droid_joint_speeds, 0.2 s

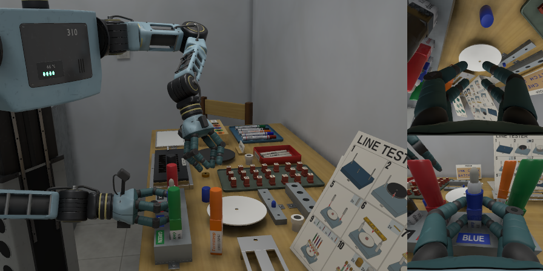R joints -1 32 -56 102 -100 -19 -150, 418 5 82, 77 62 -12, 63 -78 0, 19, tips 19 -18 130, 19 17 131, -19 16 130, -19 -18 131. L joints 90 63 -120 130 41 -50 -29, 433 171 134, 46 -21 -86, 42 91 0, 24, tips 19 20 130, 19 -20 130, -19 -19 130, -19 20 130. Torso joints 774. Base. Camera 865 -627 487, -47 84 -29, 88 48 -2

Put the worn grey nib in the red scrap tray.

[-0.01, 0.00, 0.00, 0.01, 0.00, 0.00, -0.01, 0.97, 0.000, 0.000, 0.000, 0.000, 0.000, 0.000, 0.000, 0.000, 0.000, 0.000, 0.000, 0.000, 0.15, -0.70, 0.38, -0.15, 0.44, -0.41, 0.28, 0.95, 0.000, -0.017, -0.007, 0.000, 0.028, -0.007, 0.000, 0.024, -0.008, 0.000, -0.028, -0.012, 0.000, 0.000, 0.000, 0.00]
